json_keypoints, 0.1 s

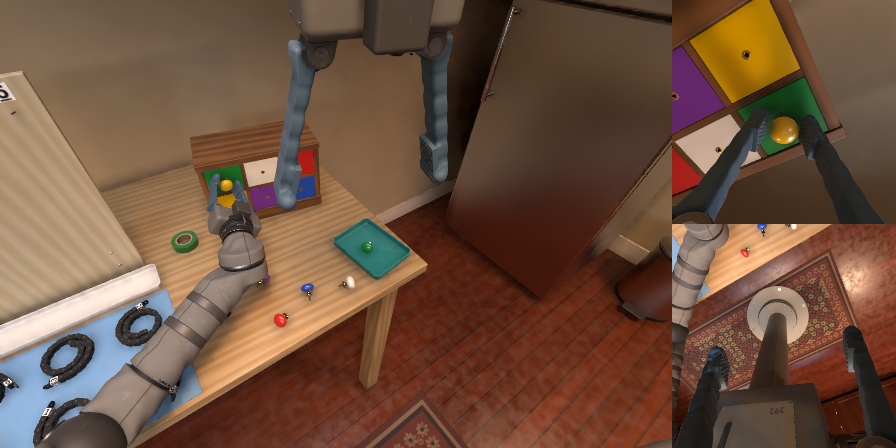R 327 -94 1255, 0 0 -100, 5 -100 0, 124. L 763 99 950, 99 14 1, -11 79 60, 35. Camera 100 -18 1430, 70 -16 -70, -22 -98 0
{"right": {"points": [327.0, -93.9, 1374.8, 323.6, -21.9, 1254.8, 330.4, -165.8, 1254.7]}, "left": {"points": [644.5, 82.5, 949.3, 760.3, 120.5, 966.4, 766.5, 77.1, 933.7]}}

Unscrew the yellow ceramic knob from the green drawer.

{"left": {"points": [644.4, 81.9, 950.3, 761.1, 114.2, 972.4, 765.5, 82.1, 928.3]}}
